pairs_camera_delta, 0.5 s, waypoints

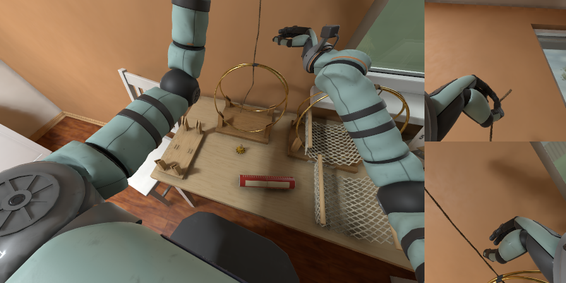R 190 -295 418, -79 -42 44, 59 -73 34, 19, tips 13 23 105, 18 55 106, 4 55 105. L 127 -481 194, 89 -31 33, 21 93 30, 0, tips 15 -33 91, 16 -43 92, 5 -38 53. Base. Head 24 49. Camera 1353, -5 -56 -83

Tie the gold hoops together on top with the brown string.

R: position x=+0 y=+0 z=+0 grip=+1 thumb thumb_x=+0 thumb_y=+0 thumb_z=+0 index index_x=+0 index_y=+0 index_z=+0 middle middle_x=+0 middle_y=+1 middle_z=+0 | L: position x=+0 y=-1 z=+0 grip=+1 thumb thumb_x=+1 thumb_y=-8 thumb_z=-4 index index_x=+2 index_y=+7 index_z=-4 middle middle_x=+0 middle_y=+0 middle_z=+0 | base forward=+0 left=+0 turn_left=+0.0
